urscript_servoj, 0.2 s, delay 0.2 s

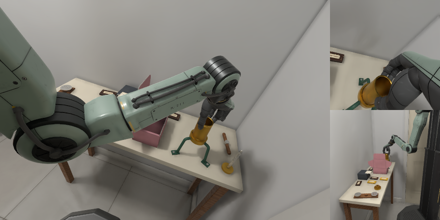R joints 78 12 100 12 -76 -18, 255 -536 194, 1 0 -100, 51 -86 0, 50, tips 18 20 148, 31 90 150, 8 89 149, -14 51 67. Torso joints 810. Base. Camera -107 -226 555, 74 -27 -62, -20 -96 18
servoj([1.3600, 0.2055, 1.7382, 0.2067, -1.3289, -0.3132])
rq_move(144)
set_thumb([0.018, 0.020, 0.148])
set_index([0.031, 0.090, 0.150])
set_middle([0.008, 0.089, 0.149])
set_ring([-0.014, 0.051, 0.067])
set_torso([0.810])
set_base([0.000, 0.000, 0.0000])

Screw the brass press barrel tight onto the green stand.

servoj([1.2947, 0.1852, 1.7617, 0.0168, -1.3052, -0.0221])
rq_move(177)
set_thumb([0.021, 0.037, 0.146])
set_index([0.029, 0.081, 0.148])
set_middle([0.008, 0.084, 0.148])
set_base([0.000, 0.000, -0.0001])
